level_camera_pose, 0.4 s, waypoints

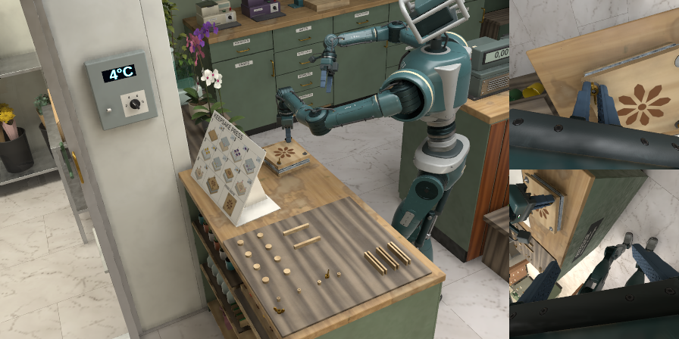R 239 964 2149, -18 82 -55, 30 57 76, 110. L 53 1102 1954, 1 100 -1, -6 -1 -100, 12. Base. Camera 2034, -5 54 84, 100 9 0
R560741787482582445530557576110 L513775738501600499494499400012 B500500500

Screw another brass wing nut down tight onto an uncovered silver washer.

L513775738500600500420500440000
